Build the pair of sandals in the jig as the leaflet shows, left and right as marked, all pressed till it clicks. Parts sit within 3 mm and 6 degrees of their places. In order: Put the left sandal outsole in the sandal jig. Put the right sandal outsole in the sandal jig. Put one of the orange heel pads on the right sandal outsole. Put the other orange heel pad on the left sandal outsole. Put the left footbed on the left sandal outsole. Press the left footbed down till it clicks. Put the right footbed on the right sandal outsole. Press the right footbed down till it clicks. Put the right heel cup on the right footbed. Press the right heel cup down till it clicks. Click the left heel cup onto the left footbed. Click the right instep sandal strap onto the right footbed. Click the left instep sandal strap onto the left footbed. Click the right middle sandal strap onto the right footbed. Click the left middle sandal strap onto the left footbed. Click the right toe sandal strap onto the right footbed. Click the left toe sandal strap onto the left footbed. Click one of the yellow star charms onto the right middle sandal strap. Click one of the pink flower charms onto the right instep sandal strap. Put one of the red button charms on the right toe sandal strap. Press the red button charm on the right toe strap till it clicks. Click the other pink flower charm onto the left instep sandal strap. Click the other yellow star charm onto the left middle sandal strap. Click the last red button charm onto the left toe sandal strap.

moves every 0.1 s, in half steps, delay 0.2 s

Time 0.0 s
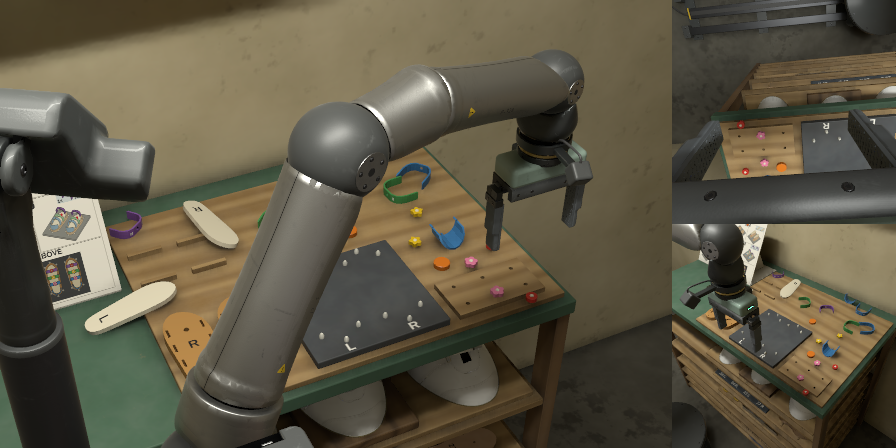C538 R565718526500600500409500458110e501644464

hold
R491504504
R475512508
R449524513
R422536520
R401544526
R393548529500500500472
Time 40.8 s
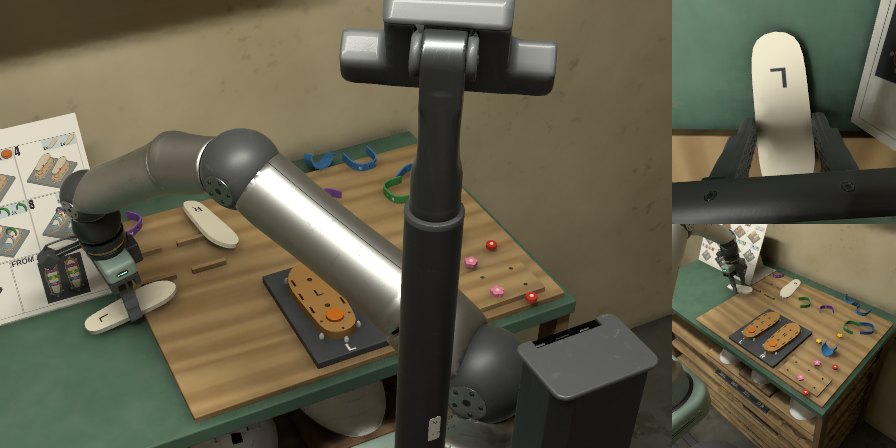C538 R416780562513599506448501586048e472679510

R575486499497460503500
R606484496496444506500
R625484496494434507500
R629484495493430505500
R631482494493428503500
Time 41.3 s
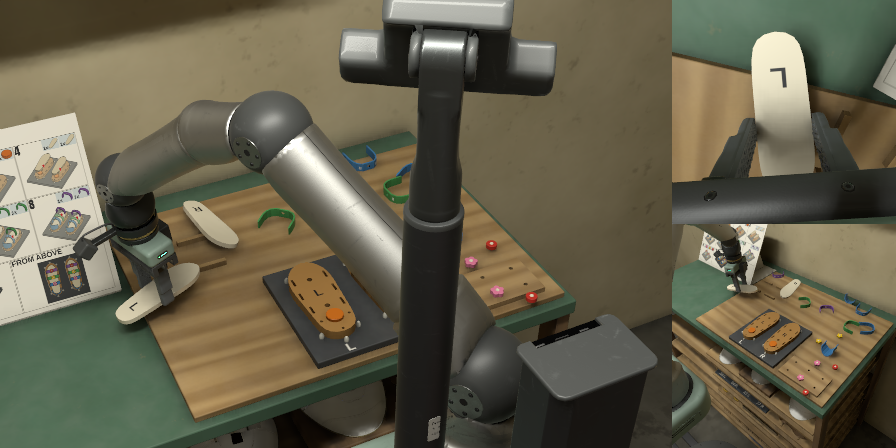C538 R435774562507599508422501562048e489660511

R631482494492428501500
R632484496492428501500e607456510
R630484497492428501500
R625486496493432498500
R612494495493438498500
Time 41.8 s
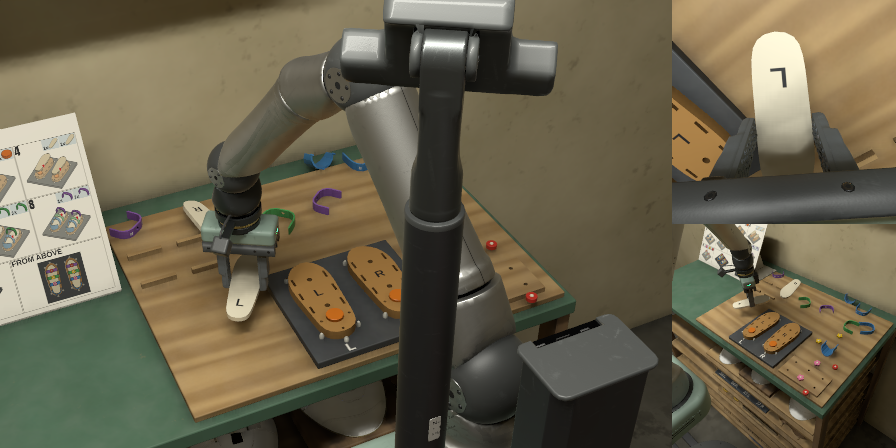C538 R470770561500600504400500498048e518646513

R580510497495456498500
R547524499496474500500
R519520499497488499500
hold
R500500500
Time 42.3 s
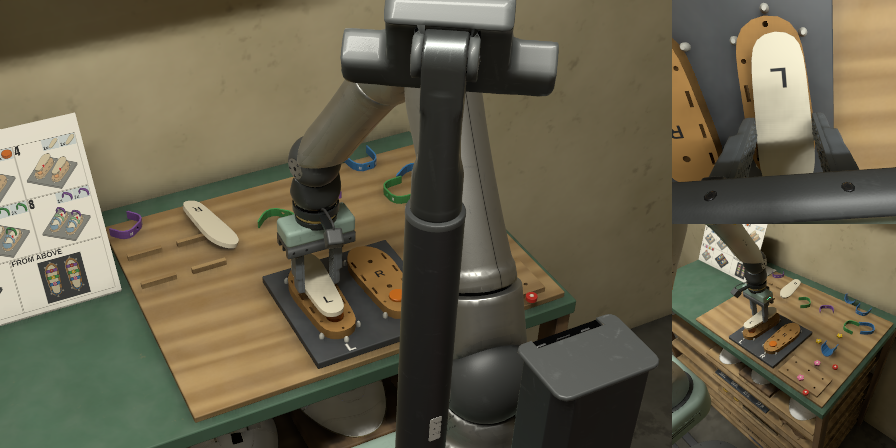C538 R493772561500600499410499457048e529644515

hold
hold
R501504502502498499500
R501510502
R500516500
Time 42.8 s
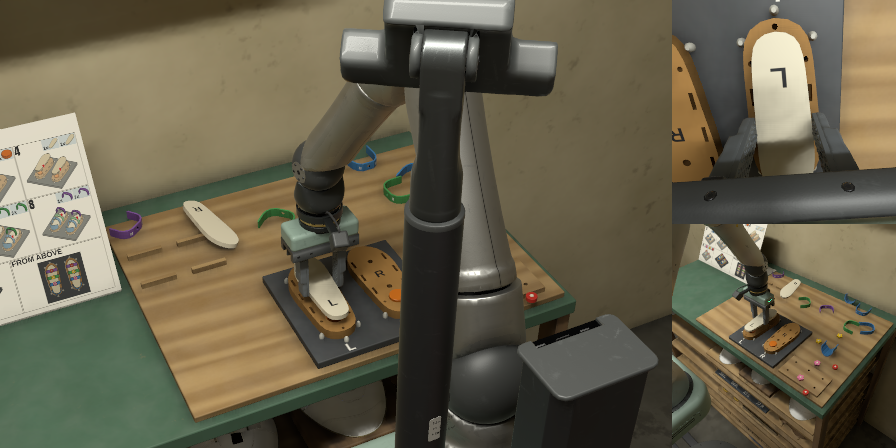C538 R493773561500600500410500456047e528644515

R500516500
R500518500
R500526500
R500530500
R501532502
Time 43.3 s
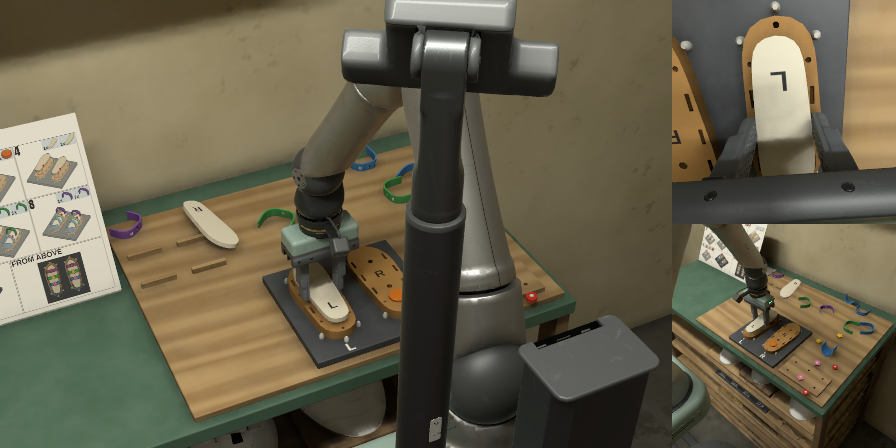C538 R493774561500600501410500456047e527645516

R501532502
hold
R502522499
R502512499
R502504499
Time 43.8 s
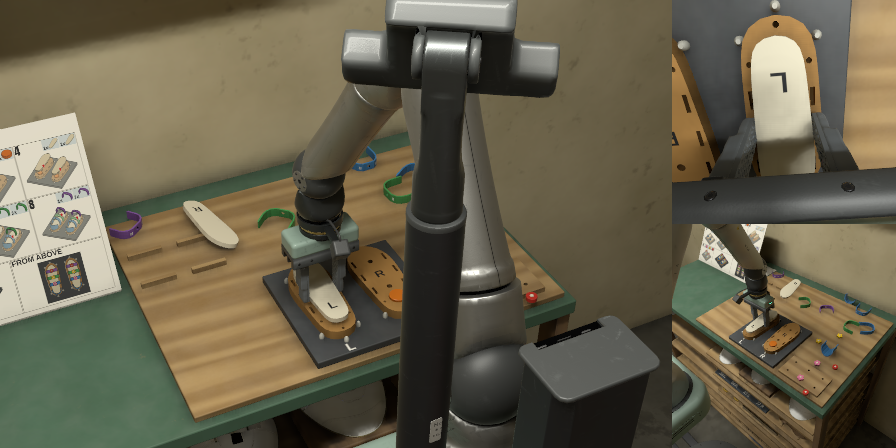C538 R493775561500600501410500456047e527645516

R502498499
R502496499
hold
hold
hold
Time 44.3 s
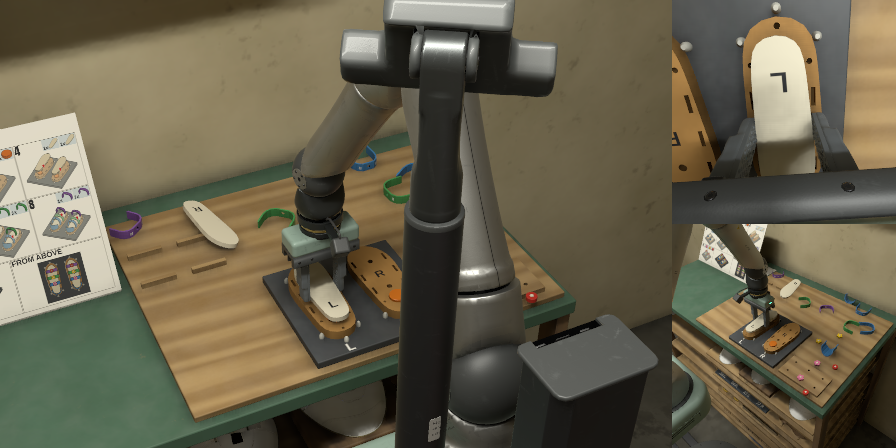C538 R493774561500600500410500456047e527645516

R500498500
R498494501
hold
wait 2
R503502497
R502506495
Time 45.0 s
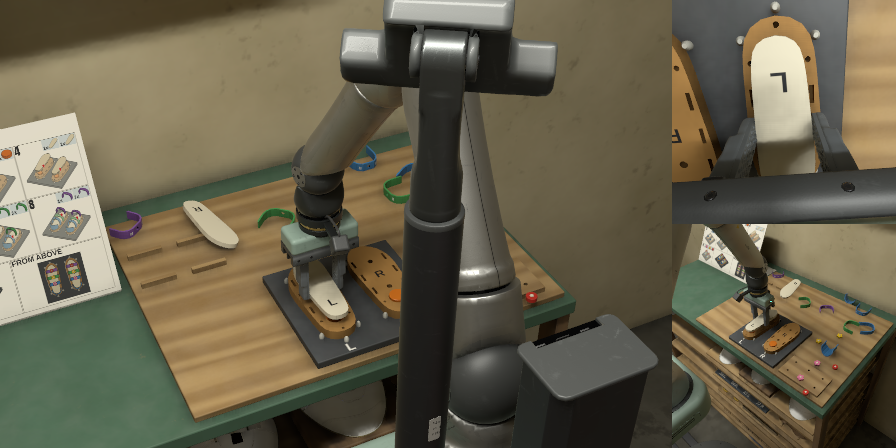C538 R493774561500600500410500456047e528645516

R503508497
R502510499
R500510500
R500508500
hold
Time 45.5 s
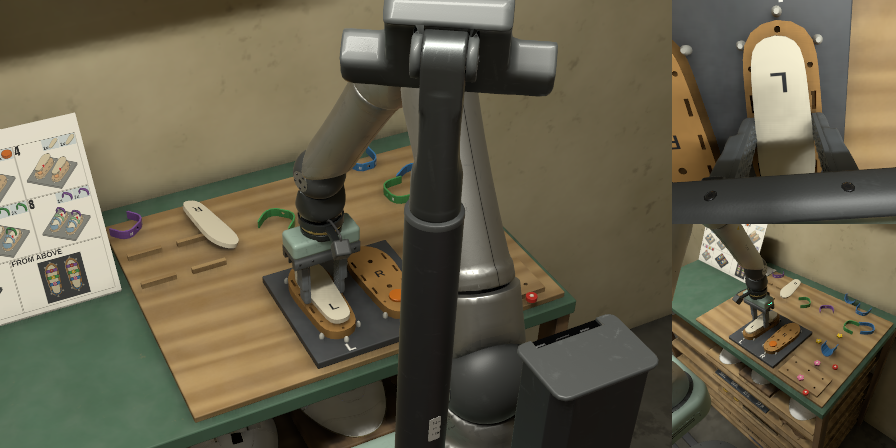C538 R493776561500600500410500456047e527646517

R500502500
hold
hold
R500500500500500500514
hold
hold
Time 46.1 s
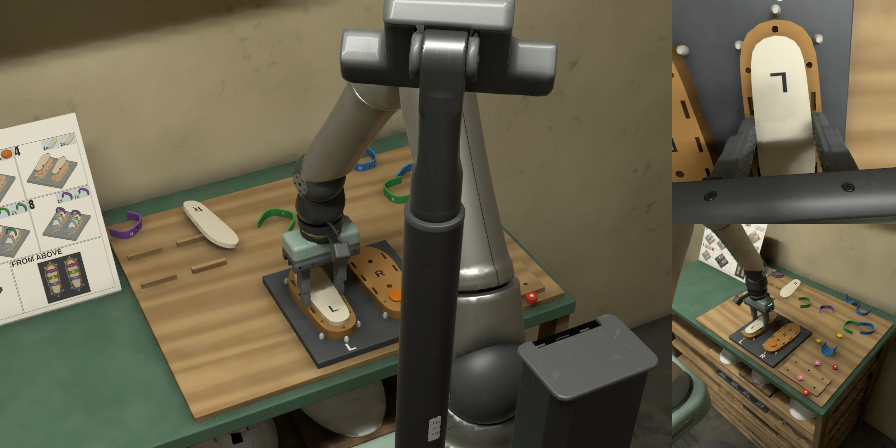C538 R493776561500600500410500456056e527646517

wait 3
R499496503503500501500
R500494504
hold
R499500503501502502460
R498500501501502502460
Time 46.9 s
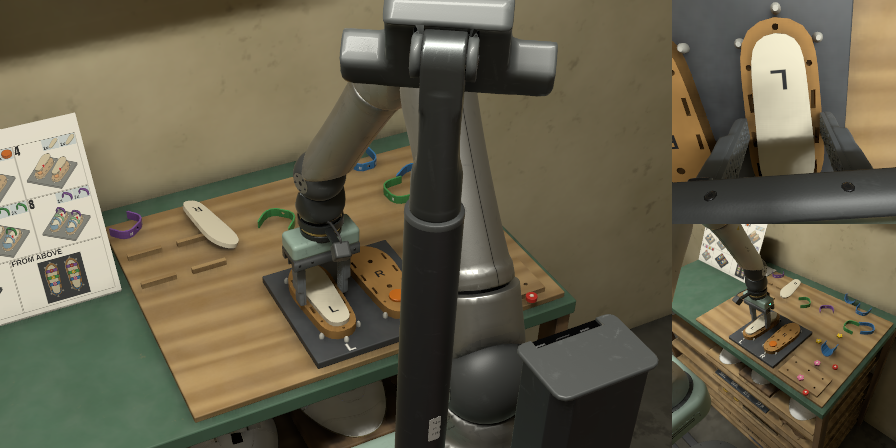C538 R493775561500600501410500456061e527645516

R500500500500500500460
R500500500500500500490
R500500500500500500490
R500500500500500500490
hold
hold
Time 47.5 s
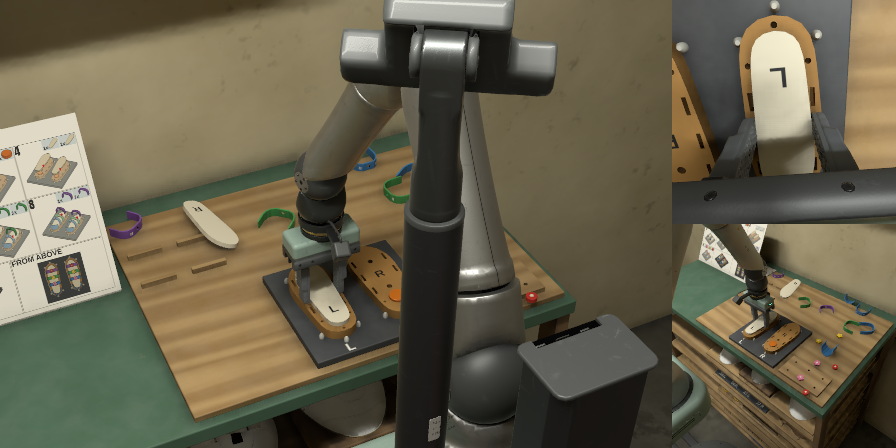C538 R493776561499600501410500457048e527645516

hold
hold
R500504500
R500508500
R500514500
R500520500497500499500
R500524500
R500526500
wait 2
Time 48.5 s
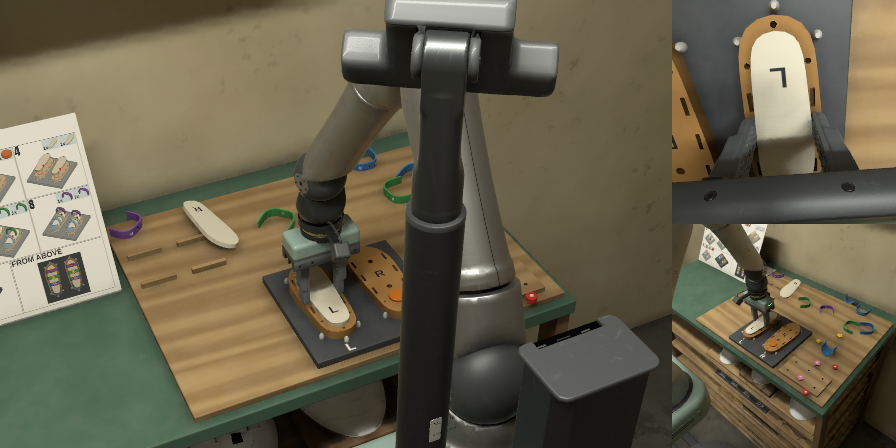C538 R493776561499600501410500457048e527646517

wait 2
R500516500
R500508500
R500498500
R500490500
R500490500
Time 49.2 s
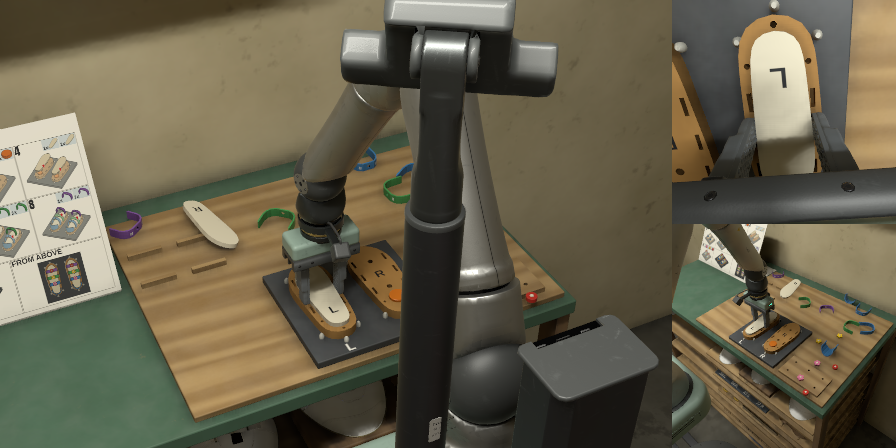C538 R493776561500600501410500457048e527646517

hold
hold
R499506498
R499510498
R500508500502500499500
